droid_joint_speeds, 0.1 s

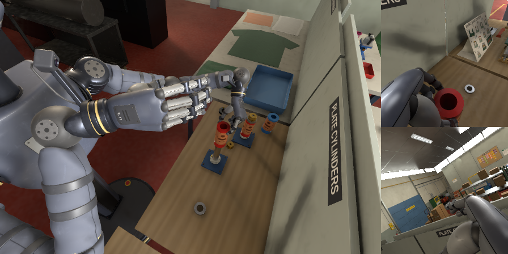R joints 74 6 -44 126 16 -81 111, 456 115 698, 32 93 -18, 89 -23 38, 96, tips 15 -12 123, 21 106 124, 4 106 125, -13 107 122, -28 104 102. L joints 48 42 -11 63 89 -103 -27, 552 355 322, -37 -41 -83, -74 68 -1, 33, tips 14 -14 124, 14 -79 125, 6 -45 63, -10 -42 56, -22 -42 51. Torso joints 835. Base. Camera 569 -141 918, -20 58 -79, 94 35 2

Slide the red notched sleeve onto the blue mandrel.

[0.00, 0.00, 0.00, -0.01, 0.00, 0.01, 0.00, 0.00, 0.000, 0.000, 0.000, 0.000, 0.000, 0.000, 0.000, 0.000, 0.000, 0.000, 0.000, 0.000, 0.000, 0.000, 0.000, 0.01, 0.00, 0.00, -0.02, 0.00, 0.00, -0.01, 0.82, 0.000, 0.000, 0.000, 0.000, 0.000, 0.000, 0.000, 0.000, 0.000, 0.000, 0.000, 0.000, 0.000, 0.000, 0.000, 0.000, 0.000, 0.000, 0.00]
